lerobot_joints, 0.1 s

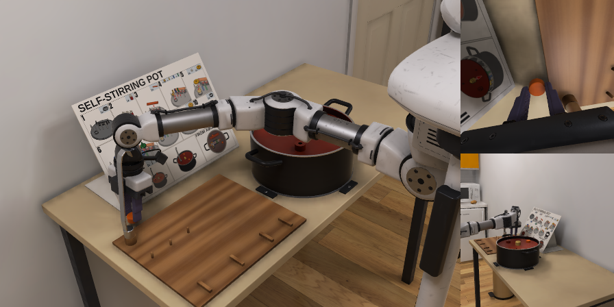R joints -8 94 -91 59 98 -85 -31, 758 433 31, -2 13 -99, -99 -15 0, 28. Torso joints 539. Base. Camera -193 831 835, 67 -50 -54, -63 -78 -6
{"j1.pos": -7.9, "j2.pos": 93.8, "j3.pos": -90.6, "j4.pos": 59.4, "j5.pos": 97.7, "j6.pos": -84.8, "j7.pos": -31.5, "grip.pos": 26, "t1.pos": 538.6, "forward.pos": 0.0, "left.pos": 0.0, "turn_left.pos": 0.0}

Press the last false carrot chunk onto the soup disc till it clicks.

{"j1.pos": -2.3, "j2.pos": 97.5, "j3.pos": -89.5, "j4.pos": 66.6, "j5.pos": 100.6, "j6.pos": -86.7, "j7.pos": -29.4, "grip.pos": 18, "t1.pos": 540.0, "forward.pos": -0.1, "left.pos": -0.2, "turn_left.pos": 0.0}
